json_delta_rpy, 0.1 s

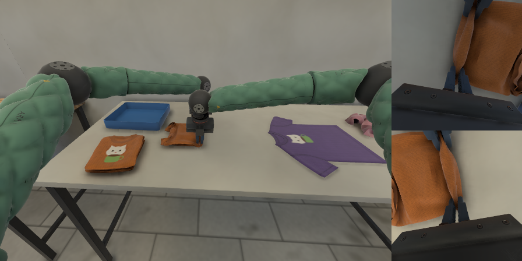R 735 -46 22, 21 -1 -98, -8 -100 0, 8. L 857 -57 22, -18 2 -98, 9 100 0, 8. Base. Camera 153 -5 442, 85 -3 -53, -4 -100 0

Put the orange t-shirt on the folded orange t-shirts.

{"right": {"position": {"x": -0.3, "y": 0.0, "z": 2.5}, "grip": 0.04}, "left": {"position": {"x": -0.1, "y": 0.0, "z": 2.1}, "grip": 0.04}}
